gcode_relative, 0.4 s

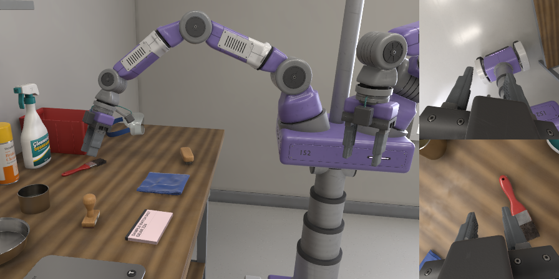R 195 -772 983, 33 -27 -90, -72 -69 -6, 42. L 420 -42 1113, 0 0 -100, -58 -82 0, 51. Camera 1186 -284 1404, -93 -11 -34, -13 99 3

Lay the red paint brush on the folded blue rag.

T1 G91 G1 X-9.5 Y-38.4 Z-30.7 A-7.6 B-2.6 C13.0 S41.7
T2 G91 G1 X0.0 Y-0.1 Z0.0
